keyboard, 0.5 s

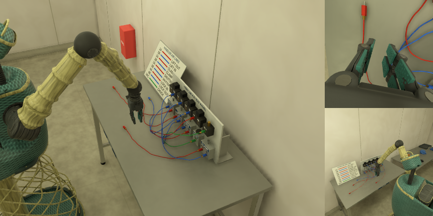R -155 1254 1508, 1 100 0, 93 -1 38, 29. Base. Camera 1368, 0 61 79, 100 0 0

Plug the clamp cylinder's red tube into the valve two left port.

> a61 f48 w19 q9
